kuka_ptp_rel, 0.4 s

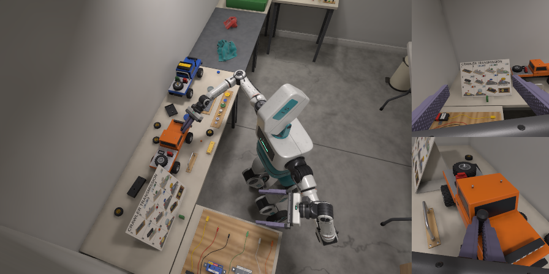R joints 74 90 -81 108 -86 29 -8, 556 -398 967, 76 31 -58, 38 -93 0, 9. L joints 14 75 59 117 -68 88 6, 364 366 1307, 82 -48 -30, -50 -86 1, 128. Torso joints 332. Base. Camera 634 659 2441, -12 -54 -84, -95 32 -7

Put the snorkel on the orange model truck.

R: GRIP(24.5)
